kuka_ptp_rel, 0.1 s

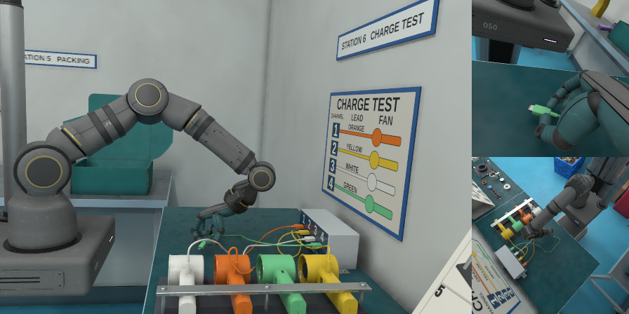R joints -22 49 -28 83 -153 -95 33, 404 29 23, -21 -27 -94, -77 64 -1, 3, tips 15 27 90, 15 47 92, 5 37 53. Torso joints 445. Base. Camera 345 -799 356, 15 98 -14, 99 -14 5

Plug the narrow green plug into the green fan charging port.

PTP_REL {A1 -0.05, A2 -0.07, A3 -0.01, A4 0.05, A5 0.00, A6 -0.01, A7 0.04}
GRIP(0.0)
